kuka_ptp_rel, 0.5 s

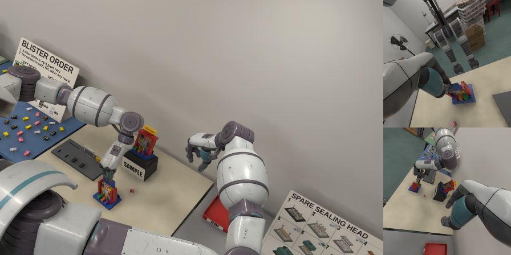R joints 83 70 -68 104 110 -68 -45, 616 -324 329, 1 0 -100, 27 96 0, 16, tips 22 32 153, 23 84 155, 9 54 92. L joints 83 25 -90 97 112 -90 -98, 476 -29 144, -6 0 -100, 98 19 -6, 0, tips 22 -45 153, 26 -62 154, 9 -56 79. Torso joints 547. Base. Camera -224 -643 1274, 69 30 -66, 53 -83 17

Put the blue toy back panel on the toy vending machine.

L: PTP_REL {A1 -0.19, A2 -0.13, A3 -1.03, A4 -0.56, A5 -0.33, A6 0.86, A7 -0.80}
